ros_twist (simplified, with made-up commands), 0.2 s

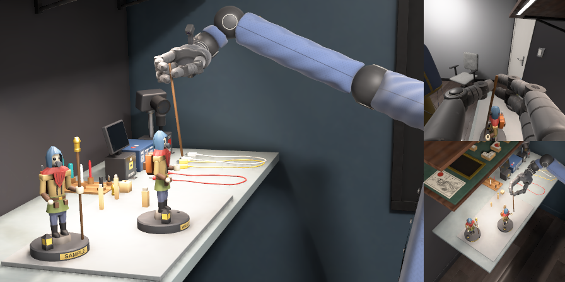R 823 -184 380, -27 95 -17, 96 27 -1, 2, tips 0 -12 177, 15 14 178, -15 11 177. Base. Camera -166 1153 548, 54 -82 -20, -84 -55 -2

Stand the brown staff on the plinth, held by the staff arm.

twist: {linear: {x: -0.043, y: 0.016, z: -0.038}, angular: {x: 0.00, y: -0.05, z: 0.14}}
gripper: {position: 0.000}
thumb: {thumb_x: 0.000, thumb_y: 0.000, thumb_z: 0.000}
index: {index_x: 0.000, index_y: 0.000, index_z: 0.000}
middle: {middle_x: 0.000, middle_y: 0.000, middle_z: 0.000}
cmd_vel: {linear: {x: 0.000, y: 0.000}, angular: {z: 0.00}}
